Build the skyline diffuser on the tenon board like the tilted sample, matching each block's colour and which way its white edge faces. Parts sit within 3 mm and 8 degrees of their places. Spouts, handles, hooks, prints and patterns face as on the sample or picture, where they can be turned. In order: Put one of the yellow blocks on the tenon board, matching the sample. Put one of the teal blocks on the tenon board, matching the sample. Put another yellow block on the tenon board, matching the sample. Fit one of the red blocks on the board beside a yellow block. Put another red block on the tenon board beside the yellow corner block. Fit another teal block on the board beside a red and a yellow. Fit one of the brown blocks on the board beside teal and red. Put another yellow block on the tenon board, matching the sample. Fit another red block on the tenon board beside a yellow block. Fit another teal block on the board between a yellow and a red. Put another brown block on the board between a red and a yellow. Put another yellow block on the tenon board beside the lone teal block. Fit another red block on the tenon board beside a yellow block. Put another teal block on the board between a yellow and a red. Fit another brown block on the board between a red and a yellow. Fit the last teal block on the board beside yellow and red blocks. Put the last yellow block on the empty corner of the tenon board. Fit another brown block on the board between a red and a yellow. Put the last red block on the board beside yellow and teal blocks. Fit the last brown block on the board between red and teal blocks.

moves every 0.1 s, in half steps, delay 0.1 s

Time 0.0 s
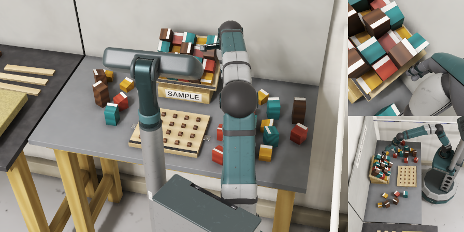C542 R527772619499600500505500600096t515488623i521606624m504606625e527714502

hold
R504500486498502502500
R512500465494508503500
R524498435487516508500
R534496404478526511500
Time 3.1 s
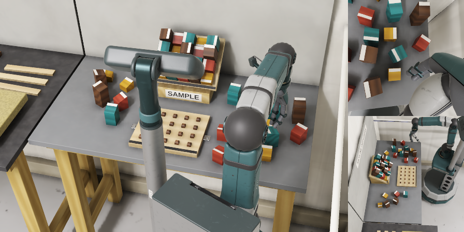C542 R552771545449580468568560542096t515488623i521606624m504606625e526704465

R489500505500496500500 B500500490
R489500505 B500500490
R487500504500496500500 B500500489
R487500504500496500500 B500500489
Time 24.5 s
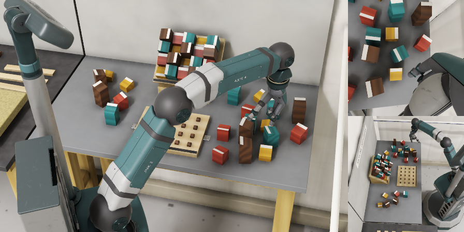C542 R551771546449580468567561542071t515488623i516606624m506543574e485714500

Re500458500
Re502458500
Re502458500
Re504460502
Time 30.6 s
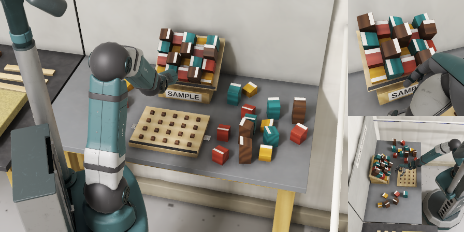C542 R469782611464575556584500555031t515515624i515579625m506543574e449681503

R412538604502482502500
R416540606500482502500
R420542605502484500500
R423546601502484500500
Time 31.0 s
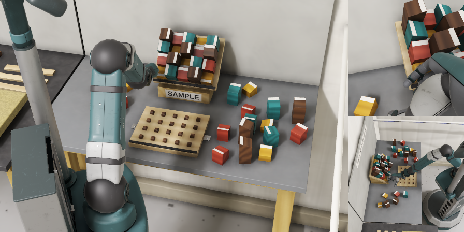C542 R453789629457574552577500564031t515515624i515579625m506543574e447690520

R430550594502486500500
R449548568
R469542538500496500500
R486524516500498500500
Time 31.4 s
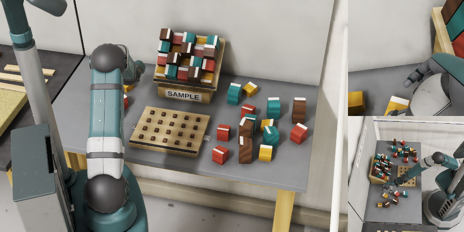C542 R439800648452574548571500571031t515515624i515579625m506543574e443703535

hold
R500500502502500500500
hold
hold
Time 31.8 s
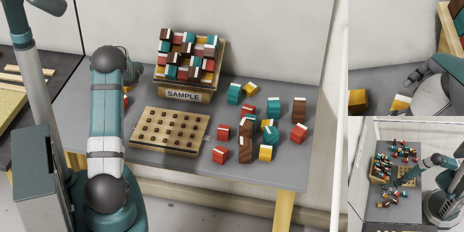C542 R438802649451573548570500571031t515515624i515579625m506543574e442706537

R502514500
R502526502
R502540502
R500544500
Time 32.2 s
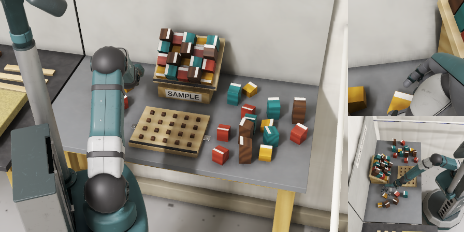C542 R438805650452573548570500571031t515515624i515579625m506543574e443708538

R500536500
R500522500t500505500i500495500
R500510500
Rt500505500i500495500
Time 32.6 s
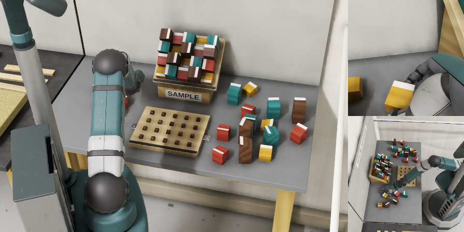C542 R438812650452573548570500571030t515516624i515578625m506543574e443712542

Rt500504500i500495500
Rt500504500i500495500
Rt500500499i500499500
Rt500503499i500497499m500500498
Rm500500497
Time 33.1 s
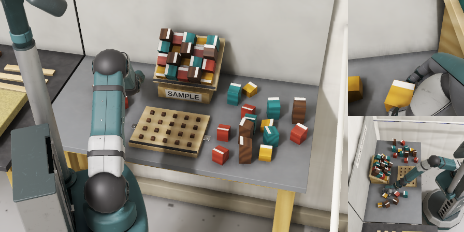C542 R438812650452573548570500571023t515520624i515573626m506543574e443712542

R500500500498498498500t500505500i500496500m500500497
R500498500491492489500m500500497
R500496502482484480500m500500497
R497496506475474471500
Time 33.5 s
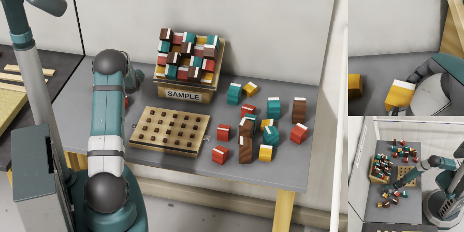C542 R438812650454578543567499574022t515521624i515572626m506544570e443712542

R495496507474468467500
R495498507476462465500
R495498505478458463500
R495496505482456464500
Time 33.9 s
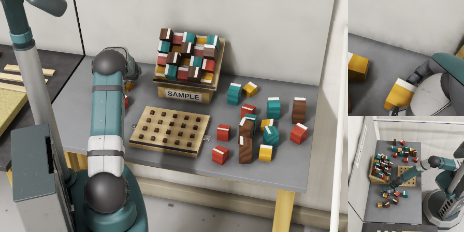C542 R438812650467593518547499588022t515521624i515572626m506544569e442713542

R494498503486456466500
R494498503492462471500
R496498501495470477500
R498498502498484488500
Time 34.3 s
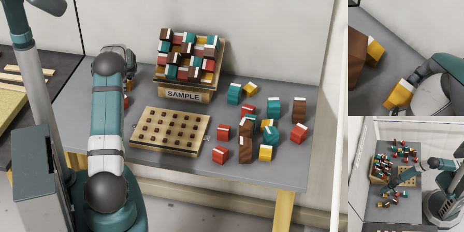C542 R438812651487599503520500598022t515521625i515572626m506544569e441715544

R498500500
hold
R498500500500500500500
Rt500505499i501494498
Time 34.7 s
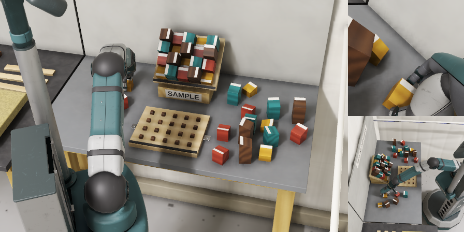C542 R438812651490599501515500599022t515521625i515572626m506544569e441716544

R500498500t500510498i501489497m500500499
R500494500t501516497i502484496m500500497
R500478500497492496500
R498460498493484489500t501517497m500500497
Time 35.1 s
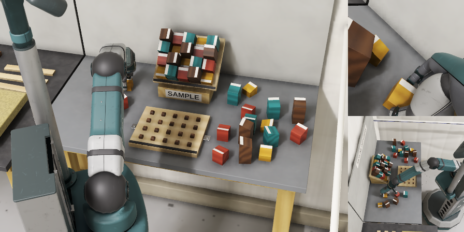C542 R437811651490600501514501599021t515521624i515571625m506544567e441716544

R497438494485466478500t501516496m500501497
R498424488476450469500
R499426476472440466500
R501438462470436468500
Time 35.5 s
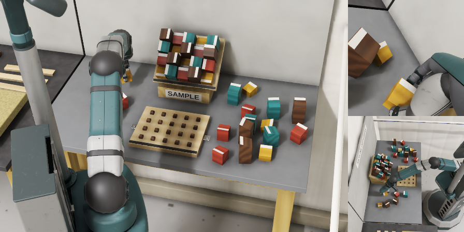C542 R438798648509599488488513598021t515522624i515571625m506545564e440714543

R505458446469434470500
R508476438469432474500
R508494435469430478500
R508504433468428480500
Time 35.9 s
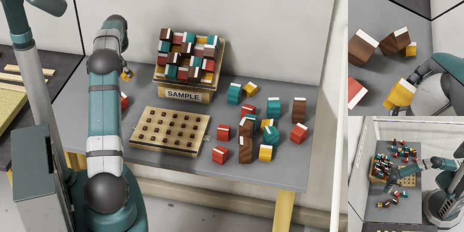C542 R440790637538590480449538577021t515522624i515571625m506545564e439711541

R508508433468428484500
R510510433467428488500
R512512433467428492500
R512510433468426496500
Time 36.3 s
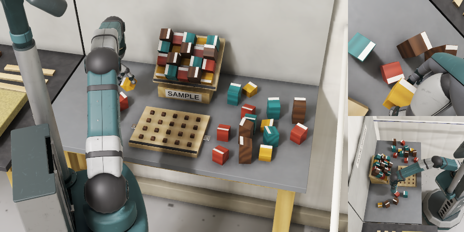C542 R443791623556581486425558532021t515522624i515571625m506545564e438709539

R513510431468426500500
R515510429467428504500
R517508430467428508500
R519508428466428514500
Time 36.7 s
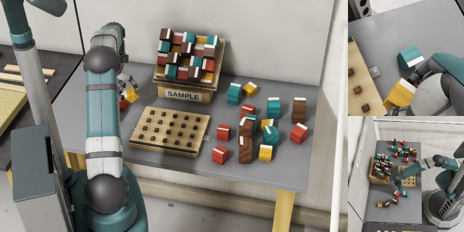C542 R445793612560580498421559484021t515522624i515571625m506545564e438706537

R519508426466430518500
R522508424467432522500
R524508422467436526500
R526510421466438532500
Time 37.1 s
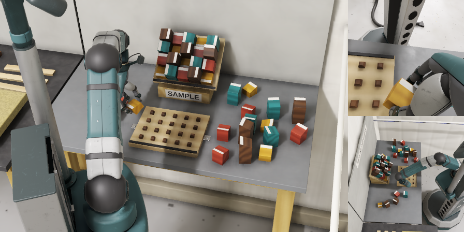C542 R449795597548587507436540434021t515522624i515571625m506545564e440702534

R527518417467442536500
R526524419471450537500
R520528438478464530500
R511530463485478520500
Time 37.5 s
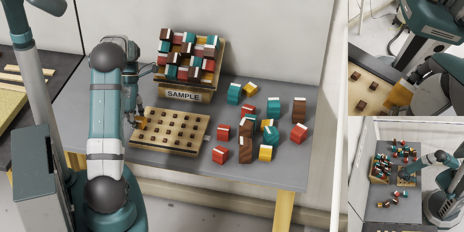C542 R453798580523597502464510407021t515522624i515571625m506545564e443699531

R502520484493488511500
R499508494
hold
hold
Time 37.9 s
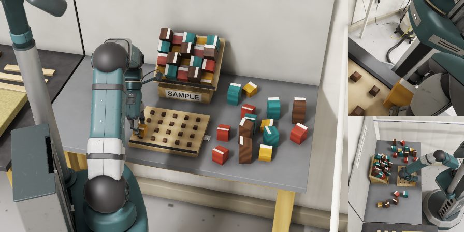C542 R454802575513599498474501403021t515522624i515571625m506545564e445700532

R500506502498502498500
R500512502498504498500
R500516502
R500516500
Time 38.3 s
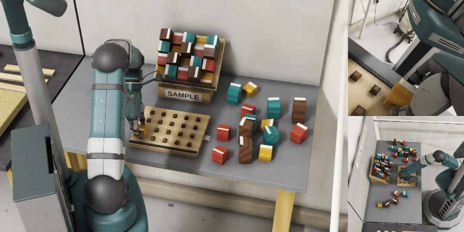C542 R454804576514599497473501404021t515522624i515571625m506545564e445701533

R500510498
hold
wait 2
R500502500t502525493i503475492
R500506500t504535487i505465486
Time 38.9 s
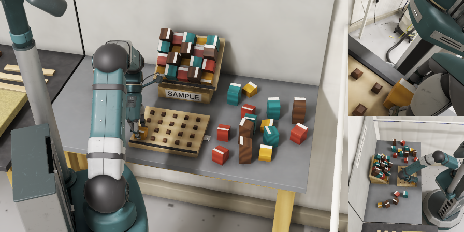C542 R454806575514599497473501404021t515522624i515571625m506545564e445702534

R500512500t504536487i506464486
R500516500t504536487
R500522500
R500524500i507464486m500501499
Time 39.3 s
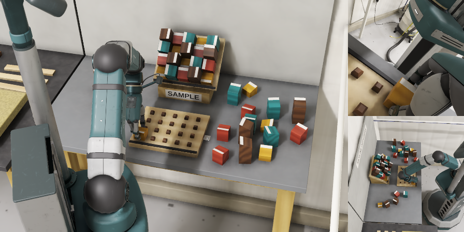C542 R454806576514599497473501404020t516523624i514571625m506545564e445703534

R500522500
hold
hold
R500508500t502528491i505472491
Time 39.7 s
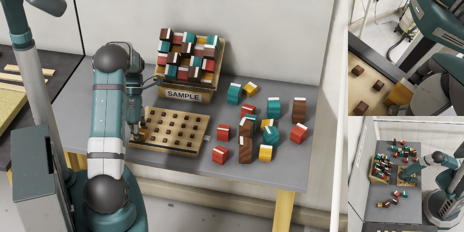C542 R454808576514599497473501404020t517523624i514571625m506546563e445703535

R500502500t500510498i501490498
R500500500t500499500i500501500
R500496500t500497500i500503500
R500478500t500495500i500504500
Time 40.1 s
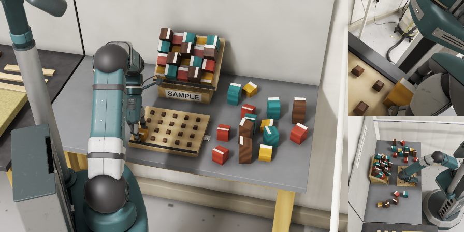C542 R454808576514599497473501404023t517521624i514573625m506546563e445703535

R504458500500504498500t499492500i500507500m500499505
R520446499510522485500t499494500i501506500m500499506
R541450495517544474500t499497500i501502500m500500506
R553466495522560467500t499500500m500500506
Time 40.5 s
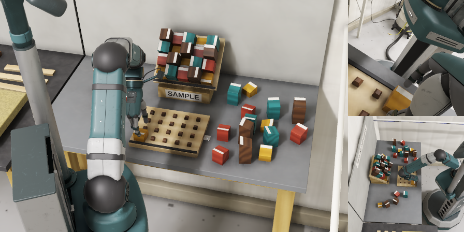C542 R457799576521598499463507407033t516514624i515580625m506544567e445699531

R557484495525568465500m500499505
R556494501527572465500m500499504
R554496505528574469500
R551498510528574471500m500500501
